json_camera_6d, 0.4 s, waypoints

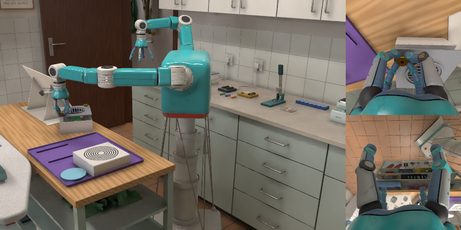R -205 -369 2403, -1 95 32, -9 32 -94, 126, tips 0 -73 123, 72 0 123, 0 72 123, -72 0 123. L -568 -16 1880, -1 95 32, -89 -16 42, 20, tips 0 13 123, 15 0 123, 0 -21 122, -17 0 123. Base. Camera 710, 1 -95 -32
{"right": {"position": [-0.205, -0.369, 2.403], "rotation": [0.996, 0.040, -0.081, -0.089, 0.315, -0.945], "gripper": 0.126, "thumb": [0.000, -0.073, 0.123], "index": [0.072, 0.000, 0.123], "middle": [0.000, 0.072, 0.123], "ring": [-0.072, 0.000, 0.123]}, "left": {"position": [-0.568, -0.016, 1.880], "rotation": [-0.452, 0.277, -0.848, -0.892, -0.155, 0.425], "gripper": 0.020, "thumb": [0.000, 0.013, 0.123], "index": [0.015, 0.000, 0.123], "middle": [0.000, -0.021, 0.122], "ring": [-0.017, 0.000, 0.123]}, "base": [0.000, 0.000, 0.000]}

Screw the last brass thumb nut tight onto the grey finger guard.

{"right": {"position": [-0.205, -0.369, 2.403], "rotation": [0.996, 0.040, -0.081, -0.089, 0.316, -0.945], "gripper": 0.126, "thumb": [0.000, -0.073, 0.123], "index": [0.072, 0.000, 0.123], "middle": [0.000, 0.072, 0.123], "ring": [-0.072, 0.000, 0.123]}, "left": {"position": [-0.566, -0.015, 1.882], "rotation": [-0.973, 0.062, -0.220, -0.229, -0.307, 0.924], "gripper": 0.005, "thumb": [0.000, 0.004, 0.119], "index": [-0.001, -0.005, 0.115], "middle": [0.002, -0.002, 0.113], "ring": [0.001, -0.005, 0.113]}, "base": [0.000, 0.000, 0.001]}
